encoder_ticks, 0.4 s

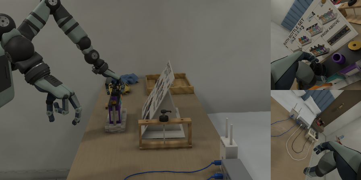R joints 162 61 35 115 68 -1 -35, 472 -362 307, -1 0 -100, 98 -19 -1, 55, tips 12 6 104, 20 73 105, 5 73 106, -8 34 56. L joints 153 34 -20 116 5 10 -22, 464 431 159, -1 -1 -100, -95 -33 1, 46, tips 12 -10 105, 20 -68 106, 6 -69 106, -8 -34 55. Torso joints 750. Base. Camera 760 -1199 603, -12 96 -26, 99 11 -5
3895,2747,2445,3355,2818,2033,1655,55,12,6,104,20,73,105,5,73,106,-8,34,56,3783,2437,1820,3368,2107,2167,1794,46,12,-10,105,20,-68,106,6,-69,106,-8,-34,55,750,0,0,2048

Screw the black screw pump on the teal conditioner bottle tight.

3895,2747,2445,3355,2818,2032,1655,55,12,6,105,20,73,105,5,72,106,-8,34,56,3784,2437,1820,3368,2107,2167,1794,15,12,-25,105,20,-56,106,5,-56,106,-8,-34,55,750,0,0,2048
